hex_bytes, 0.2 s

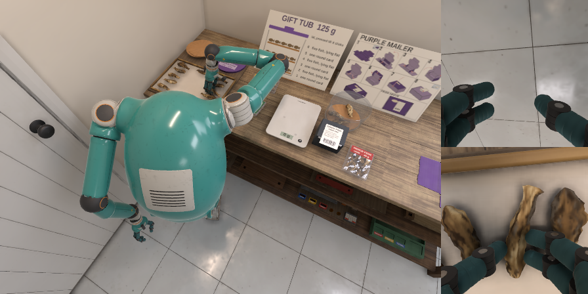R -71 890 892, -7 100 3, -52 -1 -86, 16, tips 0 -16 146, 12 18 147, -12 16 147. L -456 1338 221, 10 95 -31, 64 17 75, 39, tips 0 29 146, 12 -28 146, -12 -28 146. Base. Camera 1678, -2 86 51, 100 3 0

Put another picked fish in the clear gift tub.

800800800800800800FFF8008417E68007CE7F38007BB7E6800800800800800800AEF800800800800800800800800800800800800
